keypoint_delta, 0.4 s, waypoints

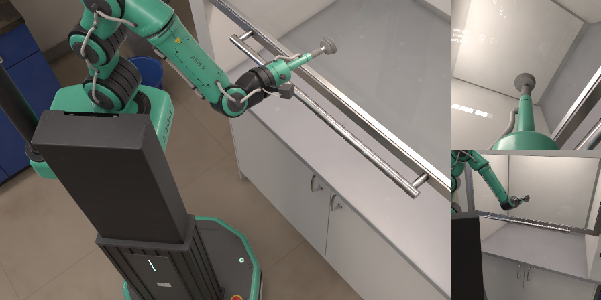R 129 891 853, 83 8 55, 22 86 -45, 40. Camera 2289, -10 83 55, 99 12 0

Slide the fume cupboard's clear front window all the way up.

R435472475529562457495554440
